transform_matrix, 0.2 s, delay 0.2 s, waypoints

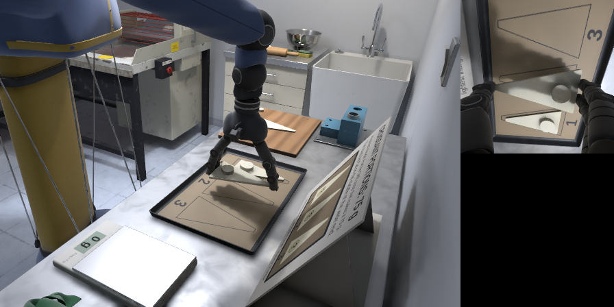R 740 -398 69, -1 0 -100, -97 25 1, 151, tips 0 -89 178, 15 85 180, -15 84 179. Camera 839 -1181 549, -15 87 -47, 98 19 4
matrix: -0.251 -0.968 -0.007 0.740 -0.968 0.251 -0.002 -0.398 0.004 0.006 -1.000 0.069; gripper: 0.151; thumb: 0.000 -0.089 0.178; index: 0.015 0.085 0.180; middle: -0.015 0.084 0.179

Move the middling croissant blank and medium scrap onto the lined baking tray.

matrix: -0.272 -0.962 -0.001 0.743 -0.962 0.272 0.004 -0.395 -0.004 0.002 -1.000 0.025; gripper: 0.136; thumb: 0.000 -0.086 0.178; middle: -0.015 0.081 0.180
